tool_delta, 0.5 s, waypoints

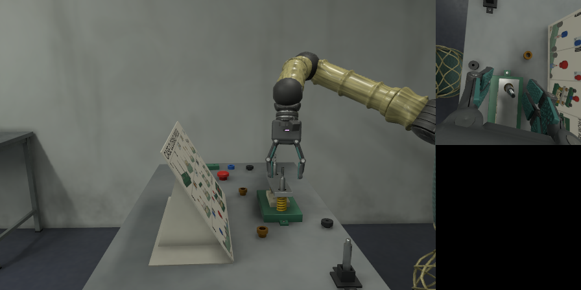R 184 299 932, -7 95 -32, -98 0 22, 68. Camera 439, 0 22 97, 100 2 0

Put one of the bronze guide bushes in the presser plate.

R593540558485498545490
